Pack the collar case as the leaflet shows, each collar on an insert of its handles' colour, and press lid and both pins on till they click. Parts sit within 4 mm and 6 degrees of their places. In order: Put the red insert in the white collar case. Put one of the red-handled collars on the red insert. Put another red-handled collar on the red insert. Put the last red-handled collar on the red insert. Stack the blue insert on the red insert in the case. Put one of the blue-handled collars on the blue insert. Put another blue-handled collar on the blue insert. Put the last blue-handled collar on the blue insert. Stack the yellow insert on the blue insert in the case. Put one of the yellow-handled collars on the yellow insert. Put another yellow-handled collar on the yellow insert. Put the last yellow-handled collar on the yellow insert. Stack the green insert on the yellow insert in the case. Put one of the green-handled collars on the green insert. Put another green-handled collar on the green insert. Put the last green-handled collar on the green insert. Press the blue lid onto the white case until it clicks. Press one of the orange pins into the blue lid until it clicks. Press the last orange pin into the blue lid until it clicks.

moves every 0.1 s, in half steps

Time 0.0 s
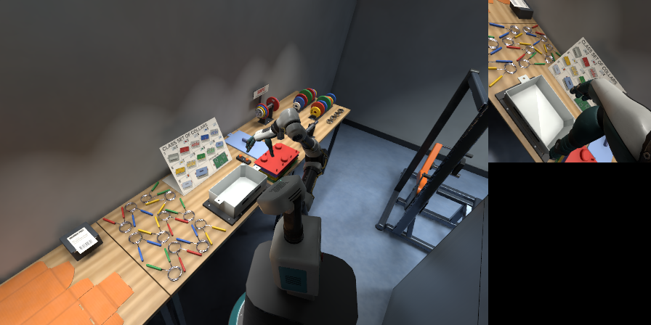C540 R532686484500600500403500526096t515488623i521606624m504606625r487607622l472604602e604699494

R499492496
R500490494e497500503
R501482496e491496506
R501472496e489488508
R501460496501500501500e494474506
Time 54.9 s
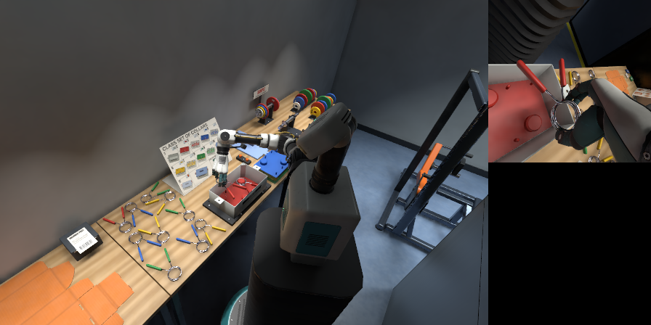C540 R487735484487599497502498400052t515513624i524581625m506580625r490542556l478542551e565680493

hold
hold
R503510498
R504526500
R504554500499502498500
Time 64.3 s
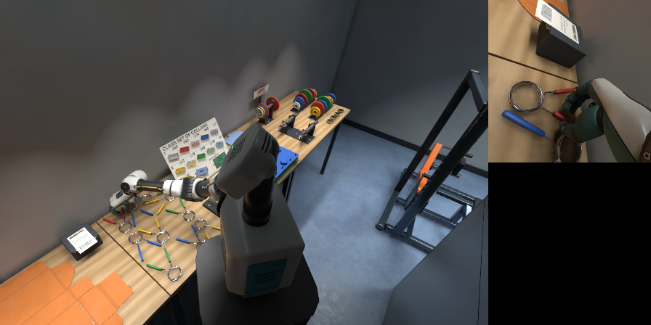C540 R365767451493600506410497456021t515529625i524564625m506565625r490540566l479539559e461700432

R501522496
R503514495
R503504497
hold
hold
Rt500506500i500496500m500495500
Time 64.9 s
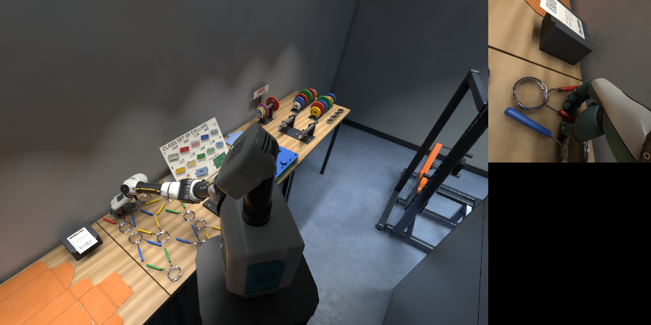C540 R364771451493600506410497456021t515529625i524564625m506565625r490540566l479539559e459700430

hold
Rt500506500i500496500m500495500
Rt500505500i500495500m500495500
Rt500505500m500495500
Rt500505500i500495500m500495500
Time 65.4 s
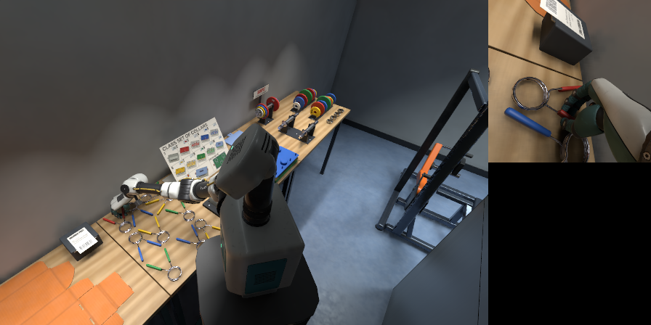C540 R364771451493600506410497456007t515536625i524558625m506558626r490540566l479539559e459700430

Rt500502499i500498500m500499499
Rt501509497i499497499m500496498r500500499
Rt502517493i498493497m499493496r500500497l500500497
Rt503522491i498491496m499490495
Rr500500497
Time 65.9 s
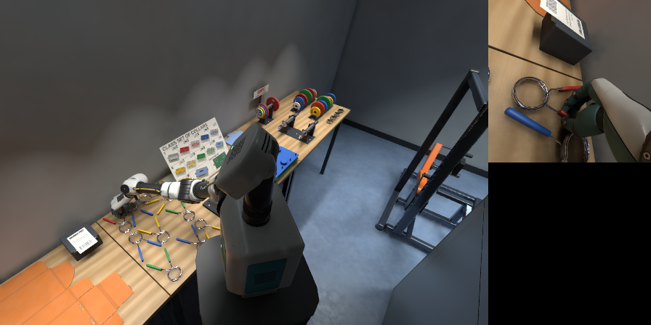C540 R364771451493600506410497456004t515538624i523557625m506557625r490540564l479540557e459700430

Rt502520492i498490496m500490495r500500497l501501498
Rl501501498
Rr500500497l501501498
Rr500500497l500500498
hold
R502490498r500501497l500500498
R502480500
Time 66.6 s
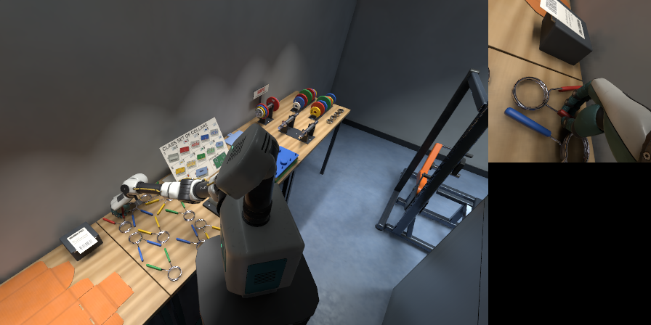C540 R364771451493600506410497456004t515538624i523557625m507557625r490540559l479540553e459700430

R504460499
R504434499r500501499l500501499
R503408497
R503388497
R505380493r500501499
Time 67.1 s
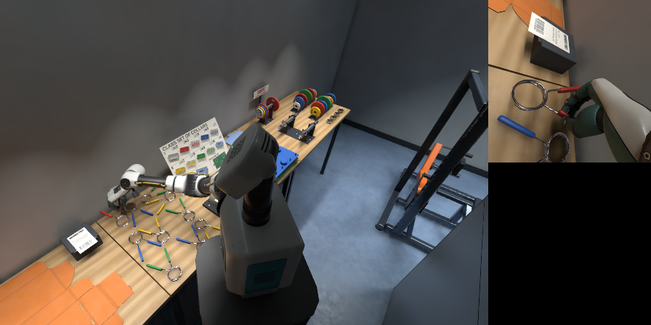C540 R364757451493600507410497456004t515538624i523557625m507557625r490542557l478542551e465698438

R507386484500496500500
R512412463500488500500
R519442428498478500500
R527474400498472500500
R532490385500466500500
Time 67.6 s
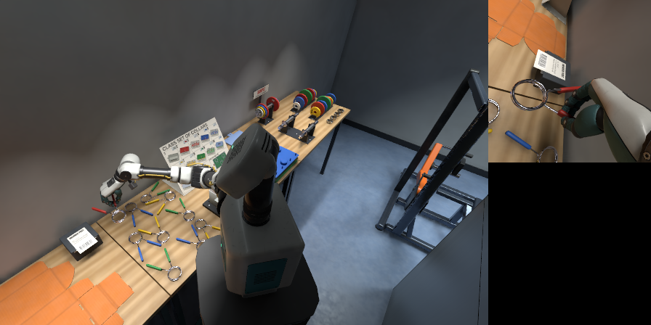C540 R367735441492599506415496447004t515538624i523557625m507556625r490543556l478542551e470694445

R533496378500464498500
R533496378500464498500
R531496381498464500500
R533498378498464500500
R531498381500464500500
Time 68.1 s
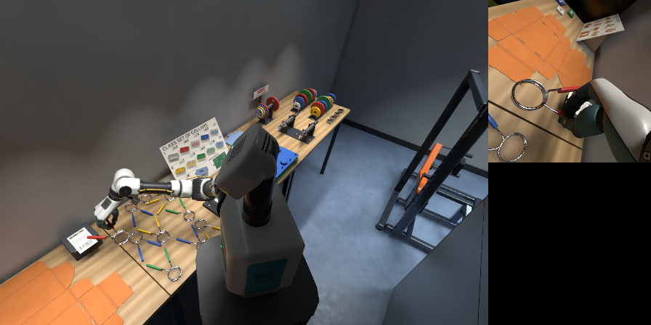C540 R376735407490599503438496421004t515538624i523557625m507556625r490543556l478542551e471705435

R531496379500464498500
R531496381500466498500
R531496379498466500500
R531496379498464500500
R532496383500464500500
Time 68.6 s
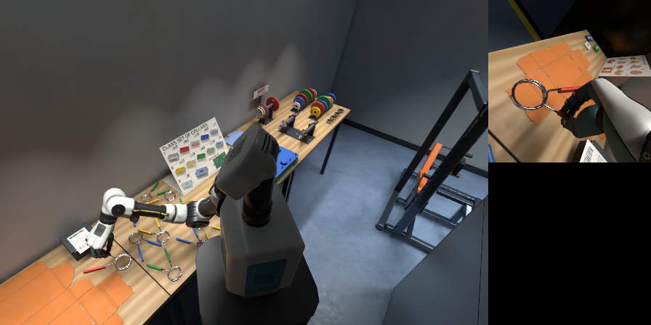C540 R384735377490599500466496406004t515538624i523557625m507556625r490543556l478542551e467716410

R528496396500468498500
R521496420500476498500
R514496452500486500500
R507496478
hold
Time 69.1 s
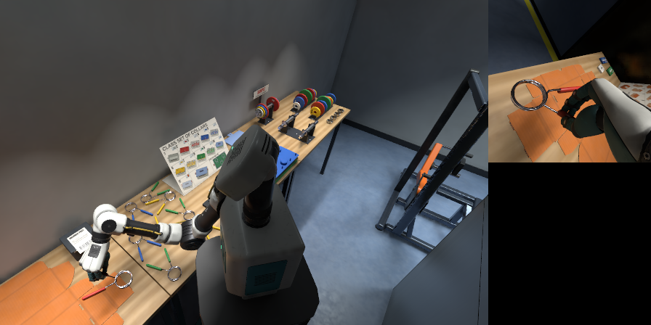C540 R388735359490599498484497401004t515538624i523557625m507556625r490543556l478542551e466719391

hold
hold
hold
hold
R502498498
hold
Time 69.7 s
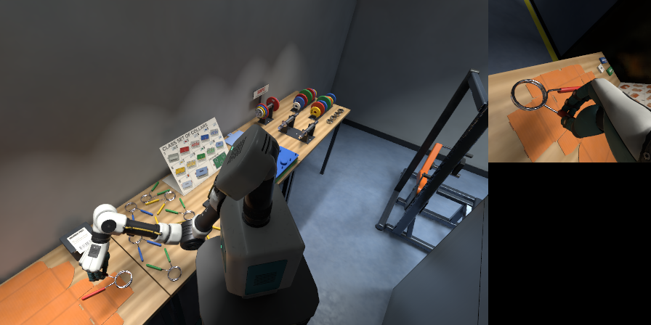C540 R388735359490599498484496401004t515538624i523557625m507556625r490543556l478542551e466719391

hold
hold
B499499498
B497496492
R504496499 B493492484
B490487476
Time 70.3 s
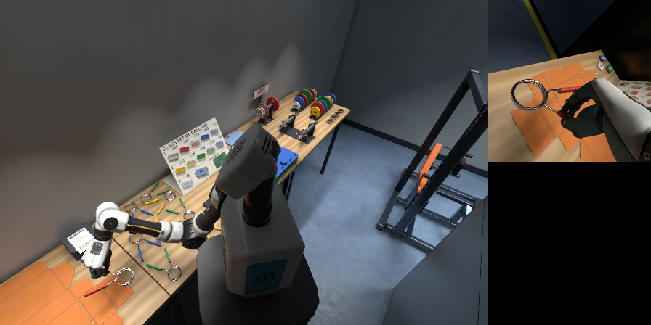C540 R389735362490600498482497402004t515538624i523557625m507556625r490543556l478542551e468719394

B486483468
B482479460
B479476453
B477473447
B474471442
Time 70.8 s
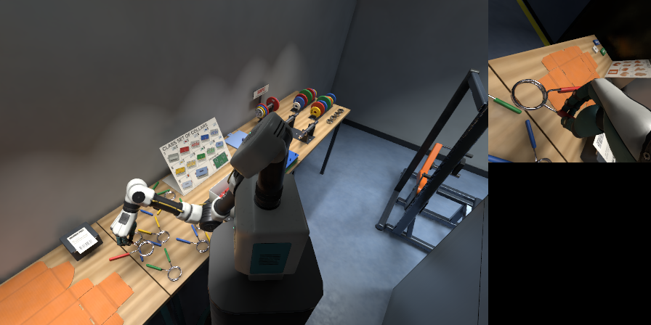C540 R402736398490599500466497406004t515538624i523557625m507556625r490543556l478542551e485719415

B472469438
B470466433
B470466432
B469465431
Rt501519492i499491496m498490495 B469465430
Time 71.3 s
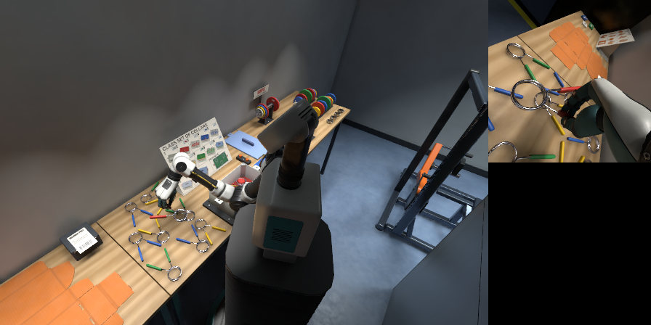C540 R428736440490599502446496416004t515538624i523557625m507556625r490543556l478542551e516719441

B469465430
B470467433
B470467435
B473470440
B475472444
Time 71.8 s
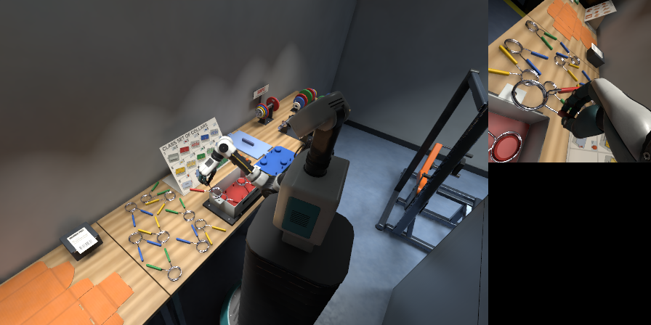C540 R473735483491599505425496434004t514538624i523557625m505556625r490543556l478542551e553719458

B478475450
B481478457
B484481464
B488485472
B491489479
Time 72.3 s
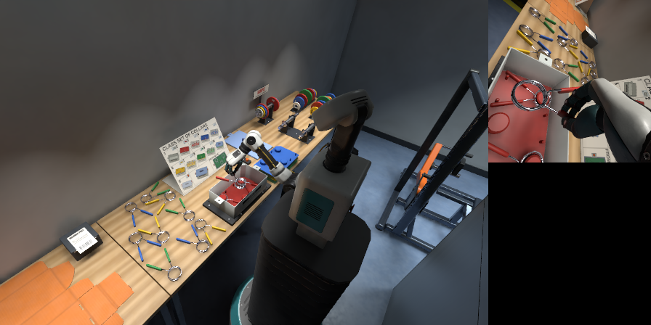C540 R501735499492599506416496446004t514538624i523557625m505556625r490543556l478542551e578719463

B495494487
hold
hold
hold
hold
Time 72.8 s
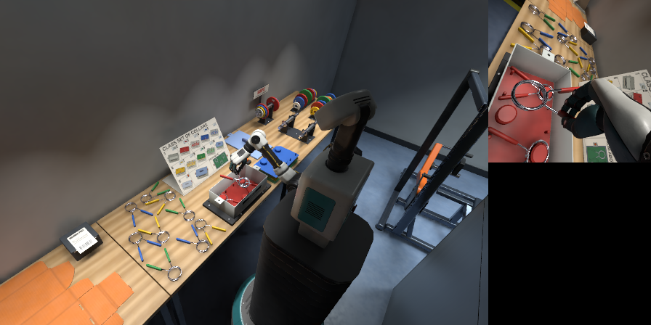C540 R506735502492599506414497449004t514538624i523557625m505556625r490543556l478542551e581719464

hold
hold
hold
hold
R505504498500498500500
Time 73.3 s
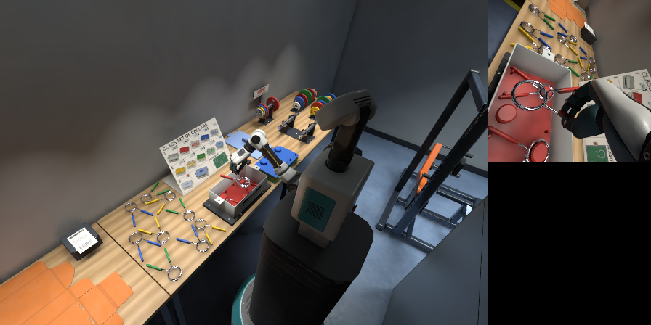C540 R507735503492599506414496449004t514538624i523557625m505556625r490543556l478542551e581719464

R512516499500496500500
R514540499498496499500t501519493i499490497m501491496
R513562498498496499500
R508576498
R504582497
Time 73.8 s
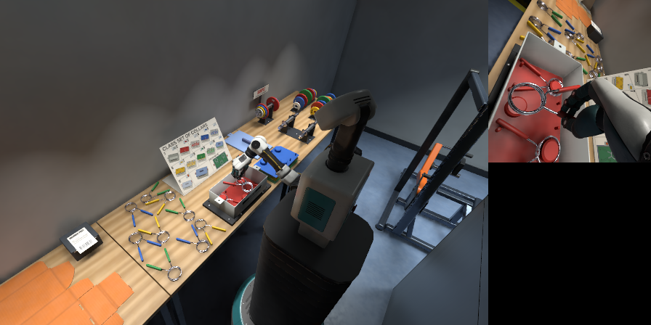C540 R510748503493600505416497446004t514538624i525556625m507557625r490543556l478542551e586720463

R500574496i498492497m499490496
R499560497
R499544497
R501534498t502520493m499489495
R501530498
